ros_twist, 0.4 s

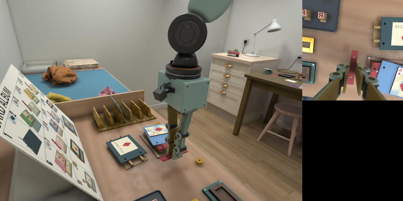R 641 -512 863, -1 -1 -100, 0 -100 1, 16. Base. Camera 927 -168 1218, -45 -80 -40, -88 48 3

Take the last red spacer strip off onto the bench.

twist: {linear: {x: 0.001, y: 0.003, z: -0.075}, angular: {x: 0.00, y: 0.00, z: 0.00}}
gripper: {position: 0.013}
cmd_vel: {linear: {x: 0.000, y: 0.000}, angular: {z: 0.000}}
